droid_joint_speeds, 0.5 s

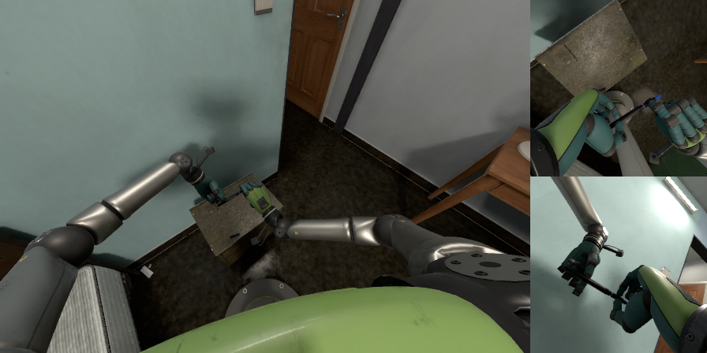R joints 26 33 -81 90 -98 -54 132, 509 -26 343, 84 38 -38, 31 23 92, 0, tips 18 35 107, 19 55 109, 6 44 74, -10 40 66, -21 39 60. L joints 54 26 -73 71 94 -79 61, 470 39 332, -76 -53 -37, -45 2 89, 0, tips 18 -36 106, 19 -56 107, 6 -45 62, -10 -43 56, -22 -42 51. Camera 121 -19 949, 57 -15 -81, -25 -97 0

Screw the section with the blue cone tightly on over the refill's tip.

[0.18, 0.22, 0.08, 0.52, 1.56, 0.59, -0.91, 1.00, 0.004, 0.028, -0.014, 0.008, -0.029, -0.016, 0.000, 0.000, -0.010, 0.000, -0.001, -0.010, 0.001, 0.002, -0.009, -0.04, 0.32, -0.13, 0.80, -0.86, 0.55, 0.70, 1.00, 0.002, -0.003, -0.001, 0.000, 0.000, 0.000, 0.000, 0.000, 0.000, 0.000, 0.000, 0.000, 0.000, 0.000, 0.000]
